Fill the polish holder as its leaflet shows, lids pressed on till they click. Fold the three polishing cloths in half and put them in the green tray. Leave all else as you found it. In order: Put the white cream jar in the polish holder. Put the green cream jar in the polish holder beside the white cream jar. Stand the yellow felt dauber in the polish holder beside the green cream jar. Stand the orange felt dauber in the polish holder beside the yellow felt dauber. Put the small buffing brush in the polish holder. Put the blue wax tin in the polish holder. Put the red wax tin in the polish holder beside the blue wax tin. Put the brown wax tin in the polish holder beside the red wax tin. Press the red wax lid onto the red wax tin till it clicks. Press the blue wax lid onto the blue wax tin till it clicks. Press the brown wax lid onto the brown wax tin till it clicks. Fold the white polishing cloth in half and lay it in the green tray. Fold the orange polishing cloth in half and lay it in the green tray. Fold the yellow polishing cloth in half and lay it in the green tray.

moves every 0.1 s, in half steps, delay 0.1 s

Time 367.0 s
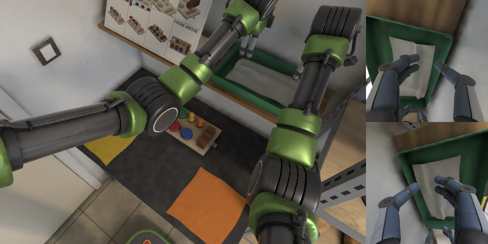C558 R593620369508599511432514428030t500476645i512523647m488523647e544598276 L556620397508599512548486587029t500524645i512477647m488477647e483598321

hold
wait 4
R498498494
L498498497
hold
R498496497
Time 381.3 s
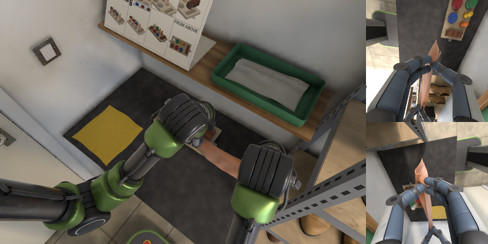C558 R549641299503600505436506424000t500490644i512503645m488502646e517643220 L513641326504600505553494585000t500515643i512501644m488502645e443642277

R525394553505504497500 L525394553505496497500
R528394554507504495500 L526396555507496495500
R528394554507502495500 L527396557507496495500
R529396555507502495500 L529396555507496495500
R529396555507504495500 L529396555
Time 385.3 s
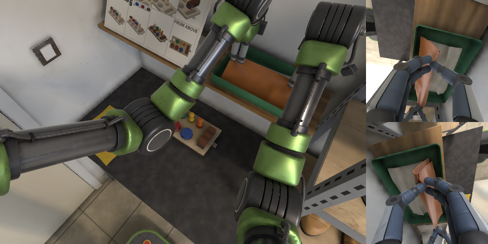C558 R580614352503600503432504427000t500490644i512503645m488502646e539607271 L543614378502600503548496587000t500515643i512501644m488502645e479608315

R516514520 L515516521
R516518520 L515516521500500500500
R518516522 L515516521
R516516520 L513516522
R514514517 L511514519
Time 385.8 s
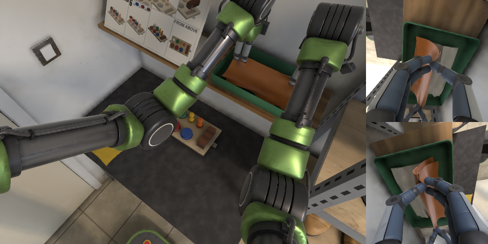C558 R584617357502600502432503427000t500490644i512503645m488502646e541604273 L547617383502600503549497587000t500515643i512501644m488502645e480605316

R509512513 L509510516
hold
R504500502
R502498499 L499498498
hold
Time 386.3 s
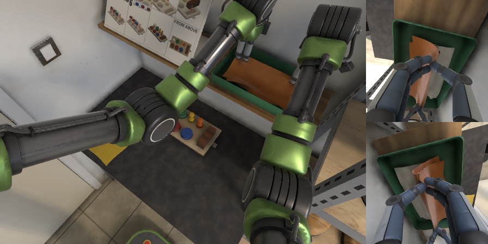C558 R586620361502600502432503427000t500490644i512503645m488502646e542602274 L549620386502600503549497587000t500515643i512501644m488502645e481604318

hold
hold
hold
hold
hold
R500502500 L500502500
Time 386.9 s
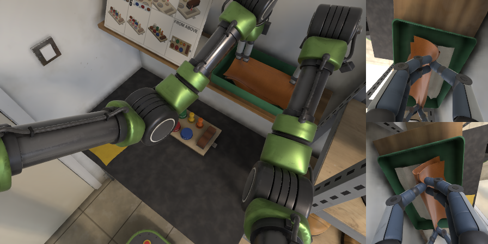C558 R586620361502600503432503427000t500490644i512503645m488502646e542602274 L549619386502600503549496587000t500515643i512501644m488502645e481604318

R502506503 L502506503
R507510507502500499500 L506512508
R510514510 L509516513
R512518514 L511518516502500499500
R512520514502500499500 L511520516
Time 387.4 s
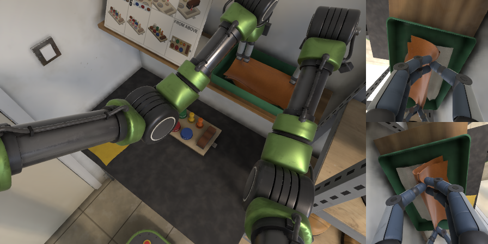C558 R588622362503600503432504427000t500490644i512503645m488502646e542601274 L551622388502600503549497587000t500515643i512501644m488502645e481603318

R511520516 L511520516
R510520515 L510520515503500498500
R509520513503500498500 L509518513
R510518510 L508518511
R508518509 L505518511
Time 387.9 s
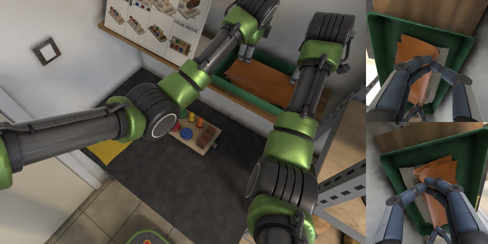C558 R590626366503600504432505427000t500490644i512503645m488502646e543599275 L553626392503600504549495587000t500515643i512501644m488502645e482601319

R508520509 L505520511502500499500
R506520508502500499500 L507522510
R506520508 L507520510502500499500
R505516507 L505516507
R505512504502502499500 L503512505502500499500
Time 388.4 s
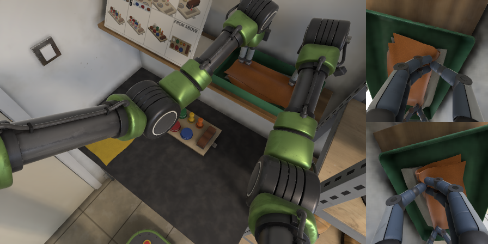C558 R592631368504600505432506427000t500490644i512503645m488502646e544598276 L555631394503600505549494587000t500515643i512501644m488502645e482600320

R503506500
hold
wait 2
Ri500492496 L496500498m500509496
Rt500506497i500498498m500496497 Lt500495498i500500498m500501498
Rt500495500i500511501m500510500 Lt500503501i500486501m500486501
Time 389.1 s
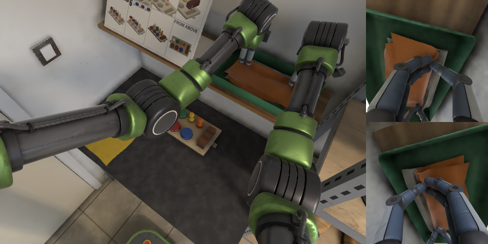C558 R593632369504600505432507427000t500490644i512503645m488502646e544598276 L556632395504600505549494587000t500515643i512501644m488502645e482600320

Rt500487502i500519502m500519501 Lt500509502i500477502m500479501
Rt500484502i500519502m500520501 Lt500510503i500478503m500476502
Rt500489502i500512501 Lm500484501
Rm500506500 Lm500492501
Rt500499500 Li500498500
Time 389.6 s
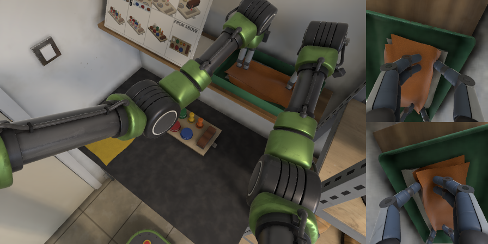C558 R593632369504600505432507427028t500477645i512521647m488521647e544598276 L556632395504600505549494587026t500523645i512479647m488479646e482600320

hold
L498496497
hold
R498494497 L499494498
R498492497 L499492498
R498490497 L498490497
R498490497 L498490497
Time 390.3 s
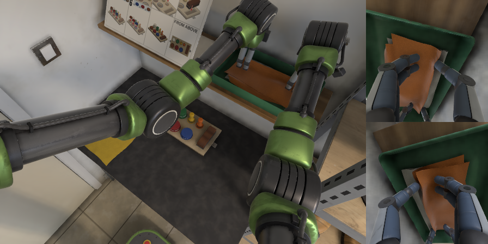C558 R593632369504600505432507427030t500476645i512523647m488523647e544598276 L556632395504600505549494587029t500524646i512477647m488477647e482599320

R498488497 L498488497
R498486497 L498486497502500499500
R498484497502500499500 L498482497
R498480497503500498500 L498480497503500498500
R498474497505500497500 L498474497505500497500
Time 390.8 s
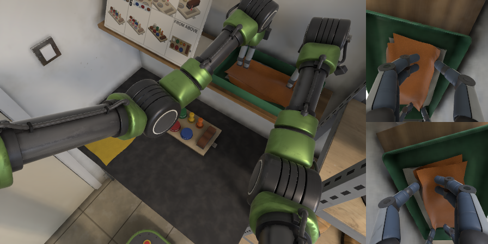C558 R593629369504600506432507427030t500476645i512523647m488523647e544597276 L556630395504600506549493587029t500524646i512477647m488477647e482599320

R498468497505500497500 L498470497505500497500
R497464495505500497500 L497464495505500497500
R497460495505500497500 L497460495505500497500
R495460493505500497500 L495458493505500497500
R495460493505500497500 L495460493505500497500
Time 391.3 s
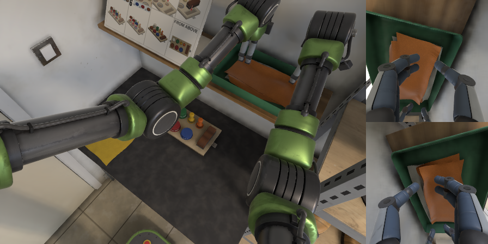C558 R593623369507599509432511428030t500476645i512523647m488523647e544598276 L556624395506599509548489587029t500524646i512477647m488477647e482600320

R495470493 L495470493
hold
hold
hold
hold
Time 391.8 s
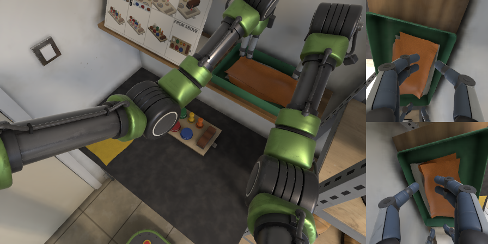C558 R592618369508599511432514428030t500476645i512523647m488523647e543598276 L555618394508599511548486587029t500524646i512477647m488477647e483600320

hold
hold
R498498494 L497498495
hold
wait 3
R487490482503500498500t500496500i500504500m500504500 L487490482503500498500t500504500i500496500m500496500
